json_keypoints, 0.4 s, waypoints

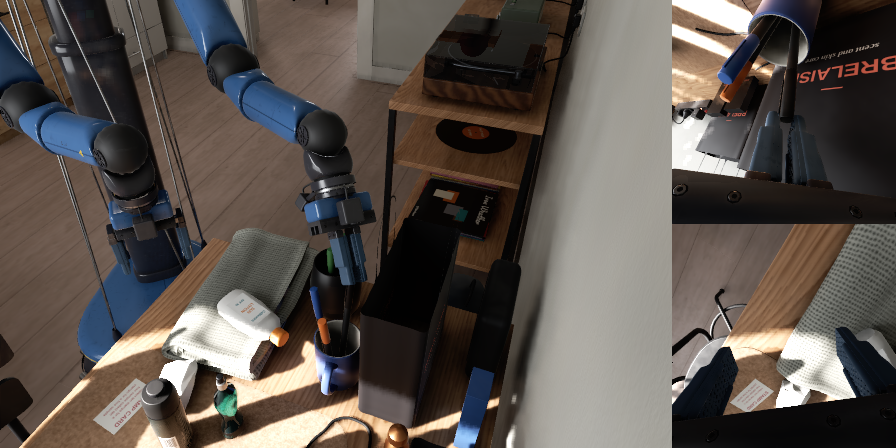R 572 48 147, 0 0 -100, 0 100 0, 94. L 806 329 208, 66 -5 -75, -9 98 -15, 10. Camera 1312 104 762, -72 28 -63, 37 93 -1
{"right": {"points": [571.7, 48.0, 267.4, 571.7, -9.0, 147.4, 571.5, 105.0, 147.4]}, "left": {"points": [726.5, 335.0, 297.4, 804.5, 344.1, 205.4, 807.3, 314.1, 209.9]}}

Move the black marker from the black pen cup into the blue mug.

{"right": {"points": [571.3, 47.8, 267.8, 571.3, -9.3, 147.8, 571.2, 104.7, 147.8]}, "left": {"points": [725.7, 334.5, 278.9, 803.3, 348.6, 186.2, 807.1, 308.8, 192.2]}}
